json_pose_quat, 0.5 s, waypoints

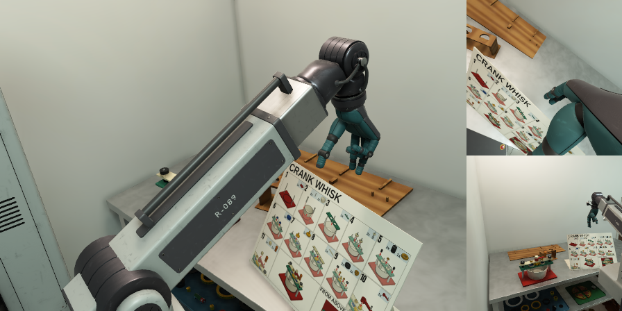R 539 28 1212, -48 -3 -88, 88 4 -48, 93, tips 15 -10 122, 24 103 119, 6 105 123, -8 32 78, -18 32 70. Base. Camera -44 -593 1701, 42 78 -47, 84 -53 -11
{"arm": {"position": [0.539, 0.028, 1.212], "rotation": [0.169, -0.670, -0.700, 0.182], "gripper": 0.093, "thumb": [0.015, -0.010, 0.122], "index": [0.024, 0.103, 0.119], "middle": [0.006, 0.105, 0.123], "ring": [-0.008, 0.032, 0.078], "little": [-0.018, 0.032, 0.070]}, "base": [0.000, 0.000, 0.000]}

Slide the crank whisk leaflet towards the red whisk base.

{"done": true}
